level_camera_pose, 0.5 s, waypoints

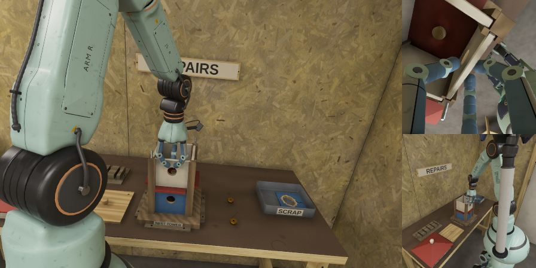R -62 377 672, 1 100 5, -3 5 -100, 20, tips 0 -23 147, 13 8 146, -12 9 146. Base. Camera 610, 3 37 93, 100 -9 0
R485594418501600505497505400020t500500500i500500500m500500500 B500500500

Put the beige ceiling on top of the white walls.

R485593418501600505497505400038t500495500i510505501m488505500
